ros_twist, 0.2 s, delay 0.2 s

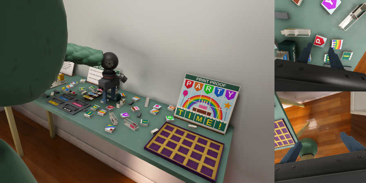R 698 -509 292, 0 0 -100, 0 -100 0, 110. L 712 331 60, 0 0 -100, -100 7 0, 47. Base. Camera 56 -213 511, 79 45 -42, 52 -85 7

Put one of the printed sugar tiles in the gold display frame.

right_twist: {linear: {x: 0.000, y: 0.000, z: 0.000}, angular: {x: 0.00, y: 0.00, z: 0.00}}
right_gripper: {position: 0.110}
left_twist: {linear: {x: 0.000, y: 0.000, z: 0.000}, angular: {x: 0.00, y: 0.00, z: 0.00}}
left_gripper: {position: 0.047}
cmd_vel: {linear: {x: 0.000, y: 0.000}, angular: {z: 0.00}}
